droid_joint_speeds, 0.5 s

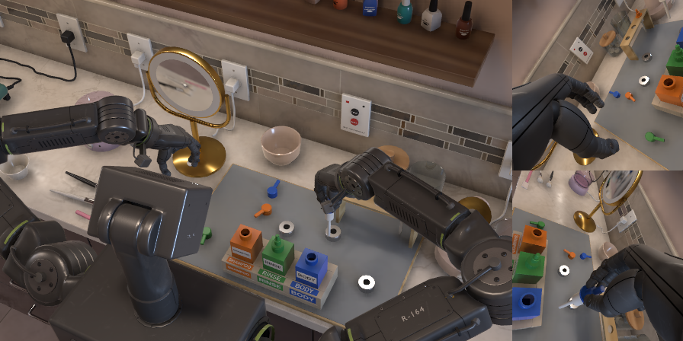R joints 118 48 -114 118 98 -43 11, 472 -86 1110, 1 -1 -100, 55 83 0, 7, tips 13 30 104, 20 49 105, 5 51 105, -8 35 48, -18 35 43. L joints 134 75 -122 133 87 -58 30, 424 219 1129, 0 0 -100, -86 50 0, 44, tips 13 -11 105, 20 -67 106, 5 -67 105, -8 -34 56, -18 -33 49. Torso joints 776. Base. Camera -331 -415 2192, 57 34 -75, 46 -89 -6

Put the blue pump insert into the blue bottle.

[-0.06, 0.03, 0.02, 0.19, -0.07, 0.05, -0.04, 1.00, 0.000, 0.000, 0.000, 0.000, 0.000, 0.000, 0.000, 0.000, 0.000, 0.000, 0.002, -0.002, 0.000, 0.000, 0.000, 0.00, 0.00, 0.00, 0.00, 0.00, 0.00, 0.00, 0.45, 0.000, 0.000, 0.000, 0.000, 0.000, 0.000, 0.000, 0.000, 0.000, 0.000, 0.000, 0.000, 0.000, 0.000, 0.000, 0.000, 0.000, 0.000, 0.000]
